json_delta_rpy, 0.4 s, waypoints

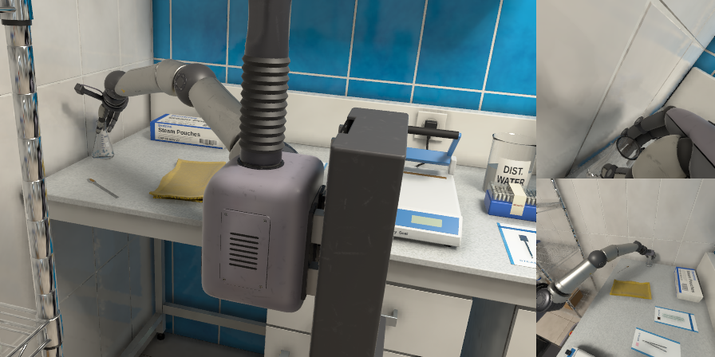R 650 -531 85, 41 2 -91, 30 -94 12, 19, tips 14 25 104, 17 56 105, 3 58 105, -10 52 103. Camera -132 692 481, 22 -91 -35, -96 -26 6

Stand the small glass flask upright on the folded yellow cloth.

{"arm": {"position": {"x": -5.3, "y": -0.4, "z": 25.0}, "rotation": {"roll": 0.1, "pitch": 0.1, "yaw": -0.5}, "grip": 0.05, "thumb": {"thumb_x": 0.3, "thumb_y": 13.7, "thumb_z": -4.1}, "index": {"index_x": -0.4, "index_y": -8.4, "index_z": -2.2}, "middle": {"middle_x": 0.3, "middle_y": -5.4, "middle_z": -1.6}, "ring": {"ring_x": 0.0, "ring_y": -0.3, "ring_z": 0.0}}}
